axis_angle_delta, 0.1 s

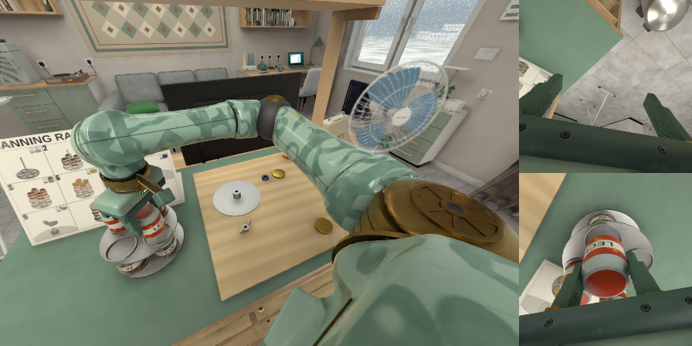R 513 -102 155, 16 7 -98, -43 91 0, 54. L 443 315 309, 43 -1 -90, -1 100 -1, 110. Base. Head -52 39. Camera 161 -67 489, 48 -61 -63, -78 -62 0

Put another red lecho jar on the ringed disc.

right position: 0.0 0.0 -0.2; gripper: 4.1
left position: 0.0 0.0 0.0
base: 0.0 0.0 0.0
